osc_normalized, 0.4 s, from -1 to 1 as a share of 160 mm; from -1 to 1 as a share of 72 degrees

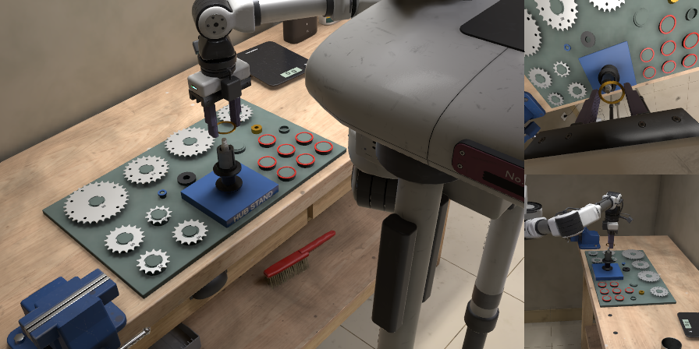R 629 -10 182, 0 0 -100, -8 -100 0, 44. Base. Camera -149 628 840, 57 -54 -62, -71 -70 -6

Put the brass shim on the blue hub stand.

[-0.025, 0.029, -0.169, 0.000, 0.000, 0.000, 0.55, 0.000, 0.000, 0.000]
